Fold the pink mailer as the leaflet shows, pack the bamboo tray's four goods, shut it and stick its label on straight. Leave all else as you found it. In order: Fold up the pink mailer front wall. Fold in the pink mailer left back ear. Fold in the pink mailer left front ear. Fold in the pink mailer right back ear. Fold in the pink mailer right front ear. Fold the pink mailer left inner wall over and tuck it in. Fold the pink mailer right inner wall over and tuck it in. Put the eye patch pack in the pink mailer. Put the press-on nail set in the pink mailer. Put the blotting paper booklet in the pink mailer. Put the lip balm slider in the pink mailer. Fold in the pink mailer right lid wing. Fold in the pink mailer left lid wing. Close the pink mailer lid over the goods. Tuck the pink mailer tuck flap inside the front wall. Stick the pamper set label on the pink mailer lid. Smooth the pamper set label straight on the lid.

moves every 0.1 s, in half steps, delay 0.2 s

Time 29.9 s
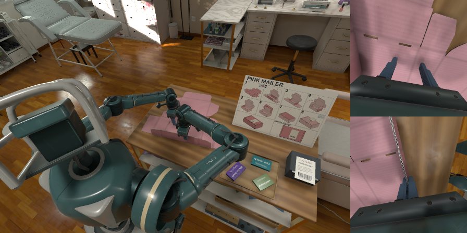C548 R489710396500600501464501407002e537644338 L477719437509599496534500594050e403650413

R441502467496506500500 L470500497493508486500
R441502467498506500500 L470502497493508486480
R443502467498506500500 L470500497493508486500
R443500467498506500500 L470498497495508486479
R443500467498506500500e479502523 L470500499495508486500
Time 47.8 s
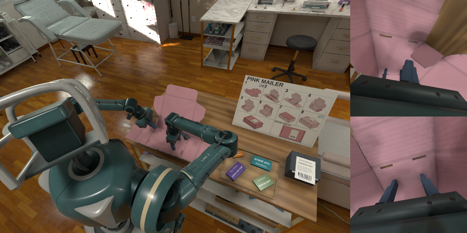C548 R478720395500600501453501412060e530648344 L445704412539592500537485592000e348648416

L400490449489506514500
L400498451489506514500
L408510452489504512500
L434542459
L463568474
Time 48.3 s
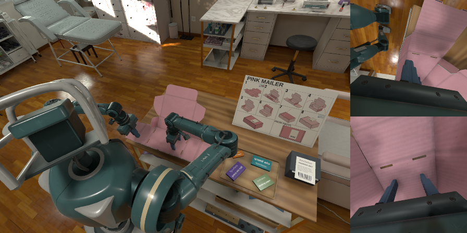C548 R478720395500600501453501412060e530648344 L423701398529595491542496591000e333644409

L496564508
L520538543e523510515
L537504560e539500526
L547480560e545494530
L562472545
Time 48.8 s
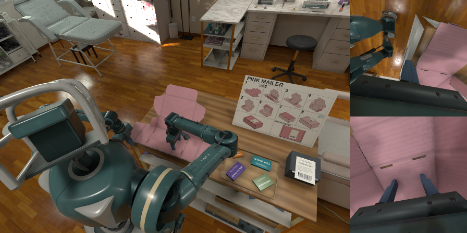C548 R478720395500600501453501412060e530648344 L417713398526596488542500591000e330647407

L575476525
L580484498
L575498471
L560510447
L541518438
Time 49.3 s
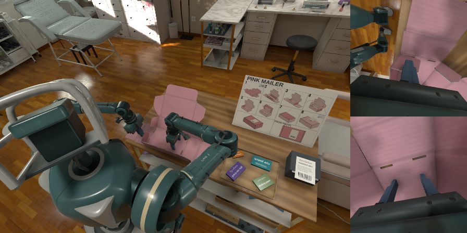C548 R478720395500600501453501412060e530648344 L432708405526596488543500591000e344648414

L522514457
hold
L500502500
hold
hold
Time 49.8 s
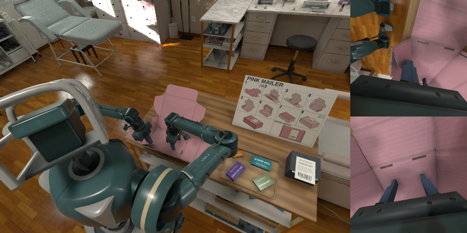C548 R478720395500600501453501412060e530648344 L442710394526596488542500591000e355652417

hold
L517506519504500508510
L534510536507500514524
L552516536509500520500e587490514
L559524529511500523528
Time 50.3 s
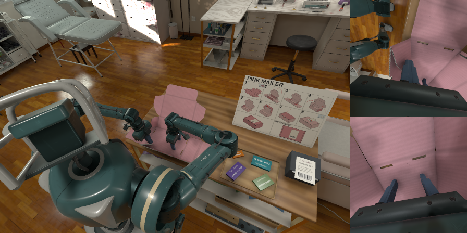C548 R478720395500600501453501412060e530648344 L444711396522597490542500591005e361651418

L551528528511500523500
R504510496498500502486 L535530532511500521519
R520484491500500504500 L519530531509500514500
R545456484504498510473 L507528526506500510500
R569454477511498521500 L501528514
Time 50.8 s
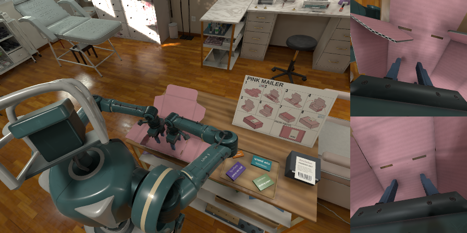C548 R478720395500600501453500412054e532648342 L456718405503600498543500590046e382651419

R587480470515498529479 L500528504
R596496466515498533500 L500522500
R597498470516498535486e548502376
R593500486516498535500
R586502510517500533497
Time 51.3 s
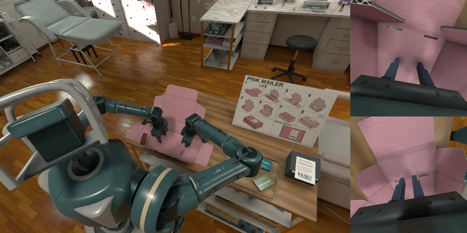C548 R496713388480598510454500411019e546646320 L456721407500600500543501590047e384652418

R576506546517500533500
R567512573517498533495
R558514585517498531500
R554512585515498529500
R537508560511498519500
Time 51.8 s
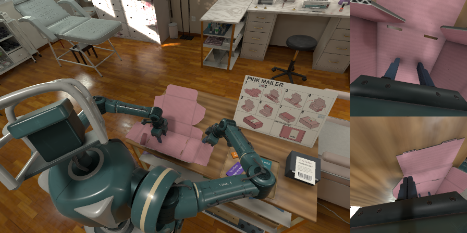C548 R518714395451584523456499410000e549651309 L456721407499600500543501590047e384652418

R515504527
hold
R500502502500500500500
hold
hold
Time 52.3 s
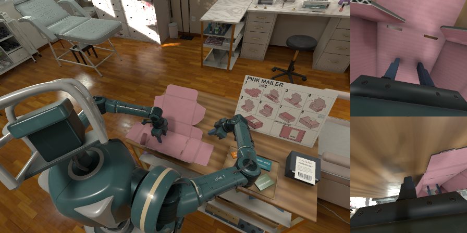C548 R526715406440574529457500410000e544658319 L456721407499600500543501590047e384652418

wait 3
R502502502
hold
R502502504
hold
hold
R467512519e495498512
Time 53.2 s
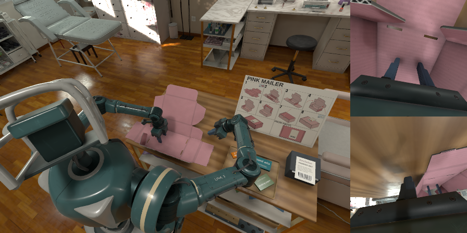C548 R526715407440574529457500410000e543658319 L456721407499600499543501590047e384652418

R435516529
R433502511
R455480480
R460462458498502496500
R450454456496502490500
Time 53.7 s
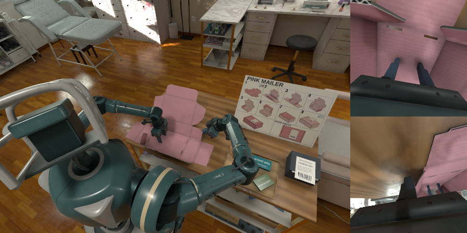C548 R515716409440574529457500410000e543658321 L456721407500600499543501590047e384652418

R435458473499506480500
R428468493501510472500
R423484517504512466500e496458538
R428500537504512462500
R443520555504510462500
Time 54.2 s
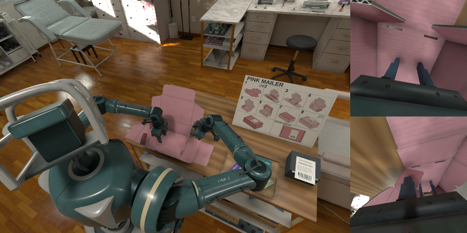C548 R499706402456584533452509413000e548649313 L456721407499600500543501590047e384652418

R461532564504510464500
R480524545503506478500
R495506512
R505488468498498508500
R503472436493496516500
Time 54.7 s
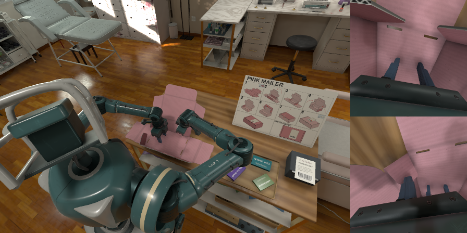C548 R487709413483591539450526417000e540645332 L456721407500600499543501590047e384652418

R488468415487494513500
R472472405484494505500
R479478399482494501500e520474459
R495482396482496501500
R511486394484496501500
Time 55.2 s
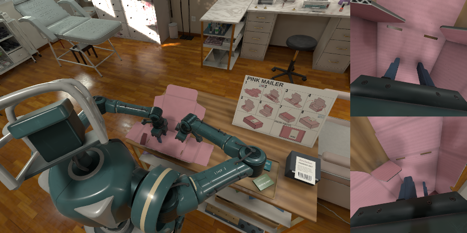C548 R484702393475592530452515413000e546643322 L456721407500600499543501590047e384652418

R521490391482494499500
R523498393482494499500
R519510399486494501500
R510542422490498502500
R502570454
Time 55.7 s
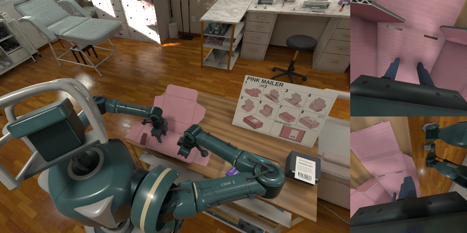C548 R487700365474595516456503410000e552638304 L456721407500600499543501590047e384652418

R510564502498500500500
R522538543
R523504565e496496546
R519480575e496484554
R498472578
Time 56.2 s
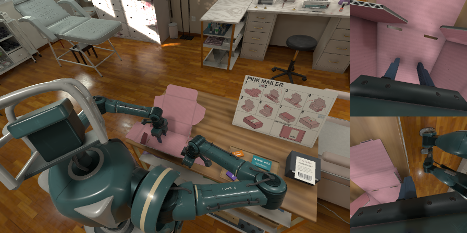C548 R491711364474596512456500410000e552642300 L456721407499600500543501590047e384652418

R475476575
R447486562
R432498543
R423510517
R426518497
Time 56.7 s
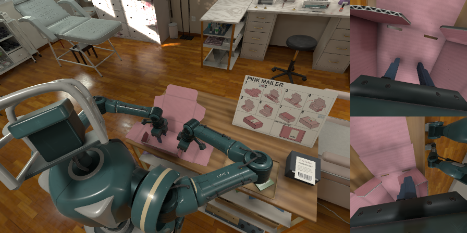C548 R484706380474596512456500410000e548641316 L456721407499600500543501590047e384652418

R452516492
hold
R500502500
hold
hold
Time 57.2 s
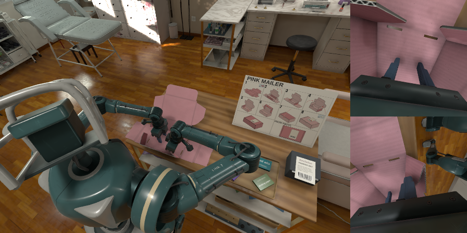C548 R472709380474596513456500410000e544644326 L456721407499600499543501590047e384652418

hold
R521486513496500498510
R539470526494500496522
R537460534490500496500
R525460531486498495529e491468524
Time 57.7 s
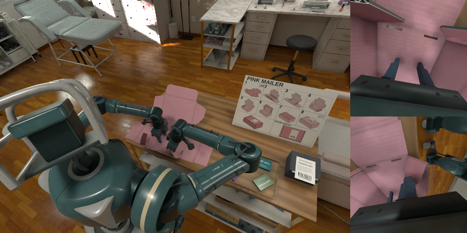C548 R475707381475596511456499410003e544643326 L456721407500600499543501590047e384652418

R521464531486498493500
R525470529488500493526
R527480527488500493500
R527484527488500493522
R529490527490500494500
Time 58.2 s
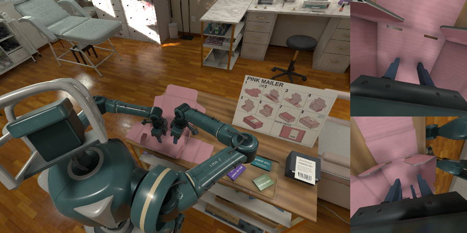C548 R482696389481598499457491410052e541635332 L456721407499600500543501590047e384652418

R533490528490500496520
R533492530490500496500
R533492530490500494520
R533492528490498494500
R533492528488498495520
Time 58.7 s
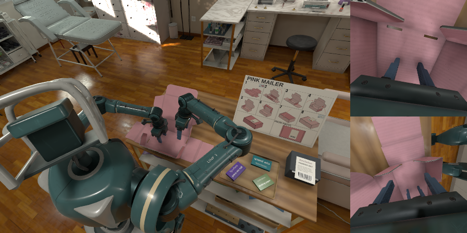C548 R489694396485598491456485411085e538634337 L456721407500600500543501590047e384652418

R531492529488500495500
R529492527490500494500
R519496517
hold
hold
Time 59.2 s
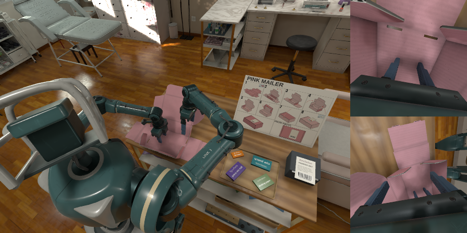C548 R497691402490598481456479413109e532632344 L456721407500600499543501590047e384652418

hold
hold
R504530506e496504504
R506558506
R502556500
R496534490502500498500
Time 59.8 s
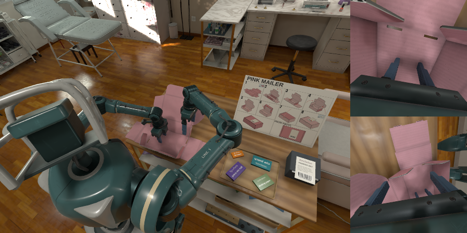C548 R498697403490598482456479413109e532634345 L456721407500600499543501590047e384652418

R487512473504500496500
R480496459508500496500
R478494453508500496500
R476500453506500498500
R478510455504500498500
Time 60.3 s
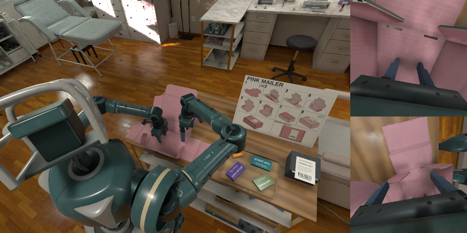C548 R494700395493599487455485412109e536635339 L456721407500600499543501590047e384652418

R482514461504500498500
R489514475504500496500e509496488
R494512492506500496486
R500510502506500496500
R504510506504500498477
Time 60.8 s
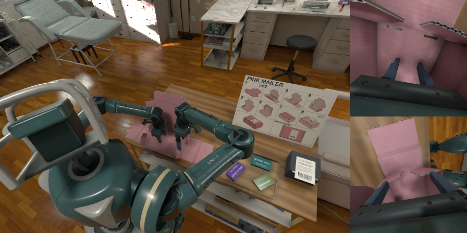C548 R490702387497600493455492411107e540634334 L456721407500600499543501590047e384652418

R506512508502500498500
R506512508504500498482
R508514510506500496500
R506514510506500496486
R506516506504500498500
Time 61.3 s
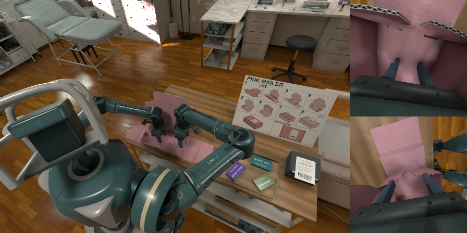C548 R490703388499600498455497411070e540634334 L456721407500600500543501590047e384652418

R502518504502500500490
R502520502
R502518502
R502520502
hold
hold
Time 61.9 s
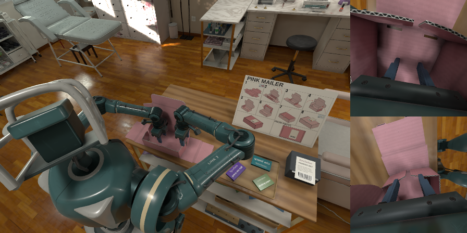C548 R491704389500600500454500411050e540635334 L456721407500600500543501590047e384652418

L500478500502500500491
L498432500502500500483
R502518500 L496402504e487448511
L484408509500500500488e477448511
L455442524e448462510
L426474537500500500492
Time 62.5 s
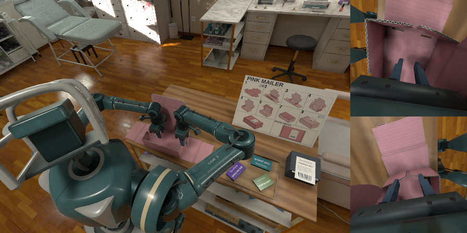C548 R491704389500600501454501411050e540635334 L455707407500600501543500590025e381644420

L408494544
L402500548498500500494
L400504547
L402504548500500502495
L404508548500500502500
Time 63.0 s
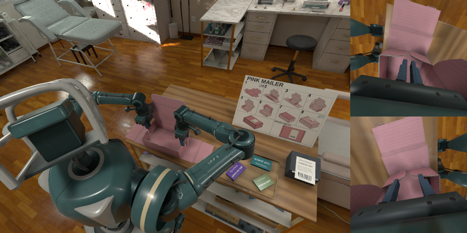C548 R491704389500600501454500411050e540635334 L433701417500600500543500590005e356641419

L404516548
L404526548
L412532544e432496465
L447524530
L483508511
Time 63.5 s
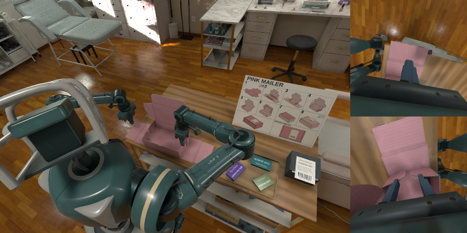C548 R491704389500600501454501411050e540635334 L409704428500600500543500590000e337641412

L500502502
hold
hold
L496544506
L490582508
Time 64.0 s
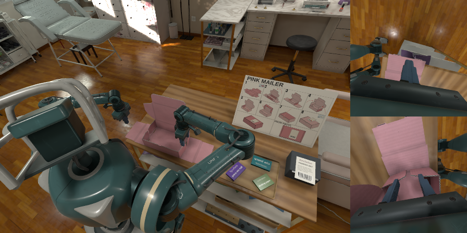C548 R491704389500600501454500411050e540635334 L402706431500600500543500590000e332640409

L490578506
L496548504500502500500
L502532502
L502526502
L502516500
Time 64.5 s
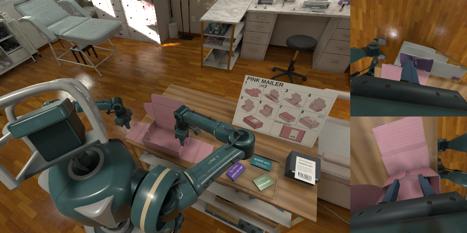C548 R491704389500600501454500411050e540635334 L400722432500600500543500590000e333646409

hold
hold
hold
hold
L514502495
L524502491
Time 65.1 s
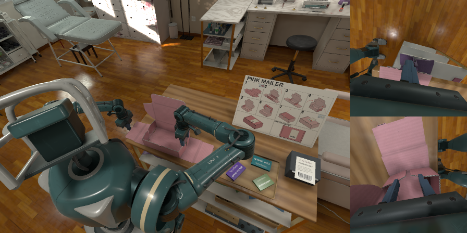C548 R491704389500600501454500411050e540635334 L401724432500600500543500590000e333646409

L520502493
hold
hold
hold
hold
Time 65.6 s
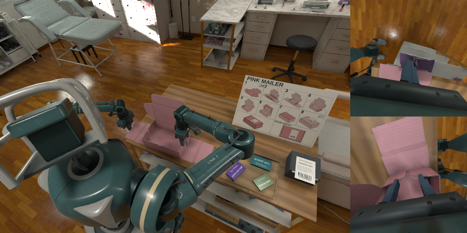C548 R491704389500600500454500411050e540635334 L403724431499600501543500590000e335647410

L512486497
L512470495
L514460495
L516462495496500494500e498480502
L520476493485500473500
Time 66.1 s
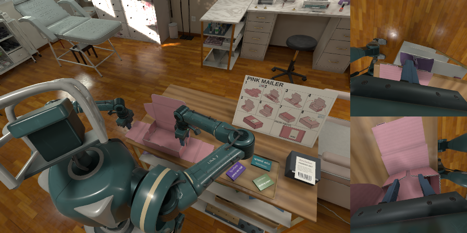C548 R491704389500600500454500411050e540635334 L403719431499600501543500590000e335645410

L520492491474502453500
R500518500498498500500 L518502491469502441500
L523504487469500439500
L535502484471500441500
L549498478472498447500
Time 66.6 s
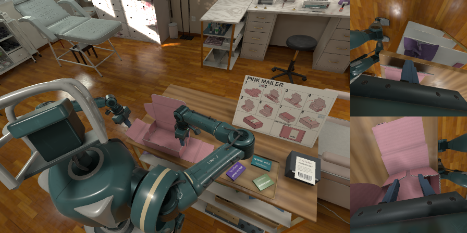C548 R491704389501600500455501411050e540635334 L407716429537591481544501590000e325645403

L553488476479488473500
L553480476484478501500
R502520498 L547480478477462521500
L535478486469446529500
L527476489464436532500e515478517
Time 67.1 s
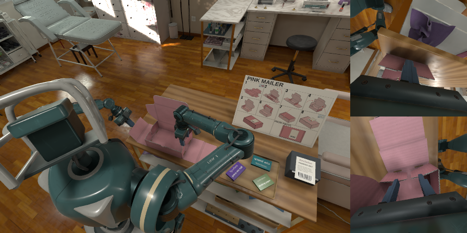C548 R491704389501600500455501411051e540635334 L418712424555579474528512595000e326647403

L524472491464432532500
L526470491467430531500
L526470491471430531500
L527470489474430533500
L529470489476430533500
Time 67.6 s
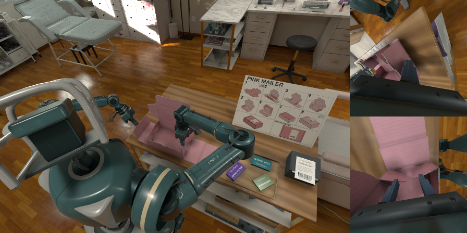C548 R491704390501600501455501411053e540635334 L424705421545587479463540584000e331643408

L531470489478428533500e541476526
L528472491483432531515e545474526
L522480493491456520500e531482517
L514488495498484508529e518492509
L510490498
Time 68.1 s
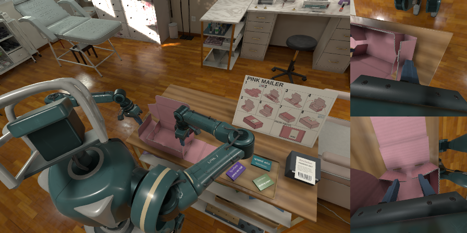C548 R491704390501600501455501411051e540635334 L430698418531594485417535544003e339638413

L508494500500500500527
L506496500
L508498498500500498524
L512502497
L516508493500498500510
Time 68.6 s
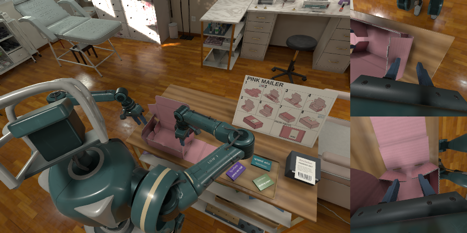C548 R491704390500600500455501411051e540635334 L432696417530594485415534541048e342637414

L529520487
L541534482500500500496
L545552480500500502500
L537562482502500506483
L518562493507500516500e553514512
